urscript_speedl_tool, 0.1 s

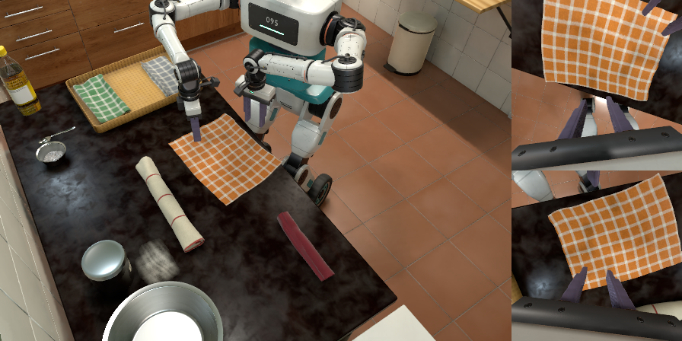R -205 1052 1056, 0 100 1, 22 1 -97, 46. L -2 1053 1119, -1 100 5, -87 -3 49, 46. Base. Camera 1897, 0 77 64, 100 0 0

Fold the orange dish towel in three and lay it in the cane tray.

speedl(in_tool([-0.078, 0.062, 0.029, 0.04, -0.07, -0.51]), a=5) # right
rq_move(163) # right
speedl(in_tool([0.010, 0.123, 0.033, 0.14, 0.16, 0.58]), a=5) # left
rq_move(163) # left
set_base([0.000, 0.000, 0.00])
